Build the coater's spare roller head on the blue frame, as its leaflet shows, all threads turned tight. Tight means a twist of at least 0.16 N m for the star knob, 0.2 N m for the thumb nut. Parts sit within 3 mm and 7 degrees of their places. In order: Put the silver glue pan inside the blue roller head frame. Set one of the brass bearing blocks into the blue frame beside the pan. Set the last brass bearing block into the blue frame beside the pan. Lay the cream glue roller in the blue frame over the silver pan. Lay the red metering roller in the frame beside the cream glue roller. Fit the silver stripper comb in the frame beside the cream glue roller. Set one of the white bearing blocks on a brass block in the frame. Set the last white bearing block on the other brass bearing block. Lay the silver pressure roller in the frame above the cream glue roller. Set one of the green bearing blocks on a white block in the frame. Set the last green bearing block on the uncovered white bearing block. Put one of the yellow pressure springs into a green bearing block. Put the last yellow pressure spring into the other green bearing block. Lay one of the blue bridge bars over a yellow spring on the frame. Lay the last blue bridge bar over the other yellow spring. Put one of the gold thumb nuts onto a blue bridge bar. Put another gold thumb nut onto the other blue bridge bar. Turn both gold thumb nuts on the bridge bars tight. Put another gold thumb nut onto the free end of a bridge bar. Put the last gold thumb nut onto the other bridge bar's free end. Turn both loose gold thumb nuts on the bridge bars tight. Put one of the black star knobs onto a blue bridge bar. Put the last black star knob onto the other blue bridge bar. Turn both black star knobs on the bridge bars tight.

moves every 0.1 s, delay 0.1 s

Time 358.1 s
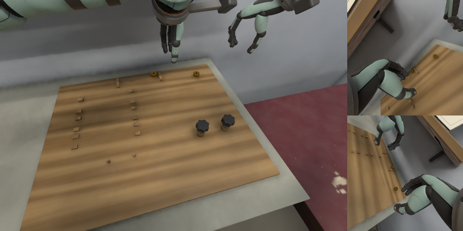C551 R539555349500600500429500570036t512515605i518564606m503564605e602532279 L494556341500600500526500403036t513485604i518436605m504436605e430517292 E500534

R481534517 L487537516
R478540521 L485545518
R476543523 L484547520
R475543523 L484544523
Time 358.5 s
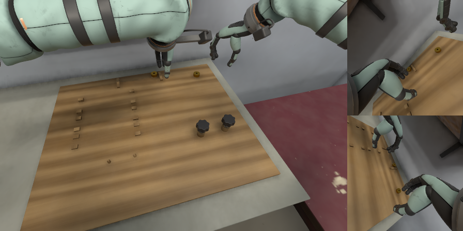C551 R531572357500600499429500570040t512514605i518566605m503566605e595539285 L489573348500600499526499404040t512487604i518434605m504434605e426528295 E500534

R477537527 L484535528
R479530531 L484526533
R482521532 L485516539
R486513530 L486508542
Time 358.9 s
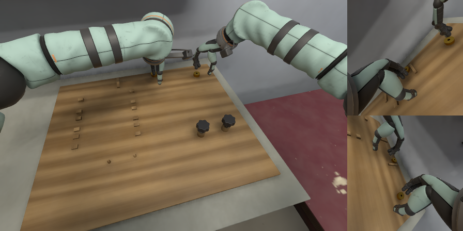C551 R521588370500600499429501570040t512514605i518566605m503566605e581549293 L482589362500600499526499404040t512487604i518434605m504434605e425541297 E500534

R491507521 L488502537
R496504510 L492499529
R499500502 L495499517
L498500508
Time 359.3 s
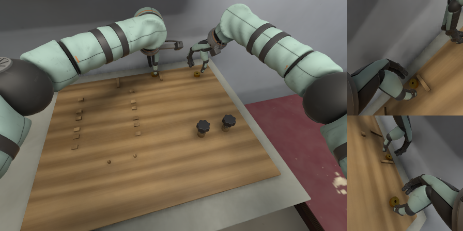C551 R518591379500600499429500570040t512514605i518566605m503566605e566551297 L478591377500600499526499404040t512487604i518434605m504434605e434546298 E500534

hold
hold
L499498499
hold
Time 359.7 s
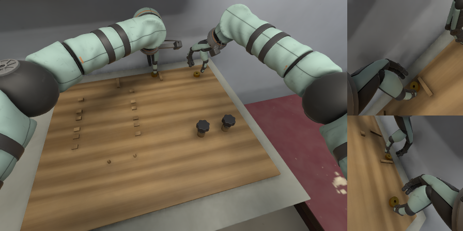C551 R518591379500600500429500570040t512514605i518566605m503566605e566551297 L477591379500600499526499404040t512487604i518434605m504434605e436546298 E500534

L500498498
R500499497 L500498497
R501500495 L500500495501500500500
R502502494500501500500 L500503494
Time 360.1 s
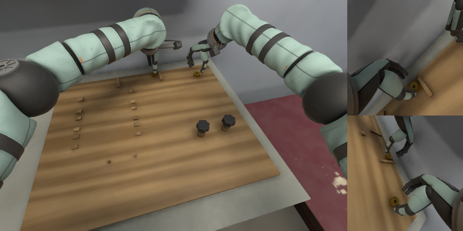C551 R518592379500600500429500570040t512514605i518566605m503566605e566551297 L477592379500600500526500404040t512487604i518434605m504434605e435546298 E500534

R501507495 L500507495
R500511496 L500511496500501499500
R500511497 L500510498
R500507498 L499506499
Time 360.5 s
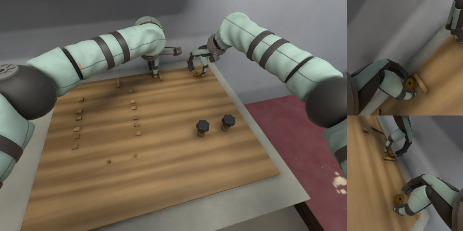C551 R518596378500600500430500571040t512514605i518566605m503566605e568553296 L477596378500600500526500403040t512487604i518434605m504434605e433548298 E500534

R500502498 L499503498
hold
R500498497
L500498498
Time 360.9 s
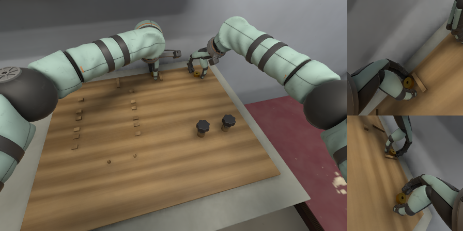C551 R518597378500600500430500571040t512514605i518566605m503566605e568555296 L477598378500600500525500403040t512487604i518434605m504434605e433550298 E500534

R500499498
Rt500504500i500497500m500498500 Lt500497500i500503500m500503500
Rt500506500i500491500m500492500 Lt500491500i500508500m500508500
Ri500489500m500489500 Lt500497500i500504500m500503500
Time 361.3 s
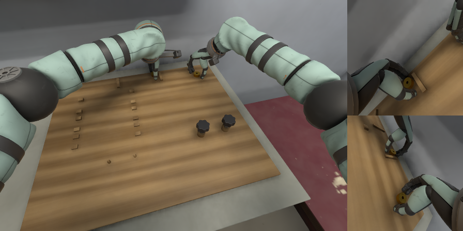C551 R518598378500600500430500571037t512515605i518565606m503565605e568555296 L478598378500600500525500403038t512486604i518435605m504436605e433550298 E500534

Rt500505500i500494500m500495500 Lt501495500i500503500
Rt500504500i500496500m500495500 Lt500500501i500501500m500502500
Rt500504500 Lt500497500i500504500m500505500
Rt500501499i500498499m501500500 Lt500496500i500504500
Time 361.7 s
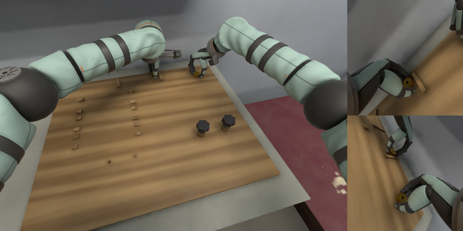C551 R518598378500600500430500571023t512521605i518556606m503556605e568555296 L478598378500600500525500403029t513481605i518440605m504439605e433550298 E500534

Rt501506499i500494499m500499500 Lt500495500i500504500m500505500
Rt501510497i499492498m500497499 Lt500496500i500501500m500501500
Rt501507499i499494499m500498500 Lt501492498i500505499m500502499
Rt501507499m500498500 Lt501489496i499507498m500503498
